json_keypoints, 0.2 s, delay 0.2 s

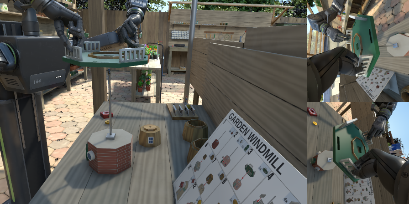R 481 -225 416, 31 -12 -94, 38 92 1, 0, tips 13 32 104, 21 44 106, 6 44 105, -9 35 47, -18 35 43. L 565 -11 422, 59 -25 -77, 39 92 0, 0, tips 14 -34 104, 21 -46 105, 6 -46 105, -9 -36 47, -19 -35 43. Base. Camera 914 -704 462, -35 89 -31, 93 38 4
{"right": {"points": [443.4, -210.8, 528.9, 476.9, -234.3, 415.7, 484.6, -215.8, 415.9], "thumb": [13.2, 32.0, 104.4], "index": [20.8, 43.9, 105.8], "middle": [5.8, 44.4, 105.2], "ring": [-8.8, 35.3, 46.8], "little": [-18.4, 34.9, 42.6]}, "left": {"points": [493.5, 19.0, 513.6, 568.4, -1.8, 421.6, 560.6, -20.2, 421.6], "thumb": [13.8, -34.1, 104.5], "index": [20.8, -46.1, 105.3], "middle": [6.2, -46.2, 105.5], "ring": [-9.0, -36.4, 46.8], "little": [-18.7, -35.4, 42.9]}, "base": [0.0, 0.0, 0.000]}

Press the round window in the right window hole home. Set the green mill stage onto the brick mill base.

{"right": {"points": [444.9, -215.1, 460.5, 478.2, -239.8, 347.5, 486.1, -221.1, 347.5], "thumb": [14.2, 49.9, 97.3], "index": [17.6, 33.6, 101.6], "middle": [4.5, 36.1, 101.2], "ring": [-9.0, 35.5, 46.6], "little": [-18.0, 34.9, 42.5]}, "left": {"points": [494.6, 12.9, 444.1, 569.8, -8.2, 352.5, 561.9, -26.6, 352.5], "thumb": [11.4, -50.4, 97.4], "index": [18.4, -37.3, 101.5], "middle": [4.9, -35.6, 99.7], "ring": [-9.1, -36.5, 46.5], "little": [-18.3, -35.5, 43.1]}, "base": [-0.1, -0.2, 0.000]}
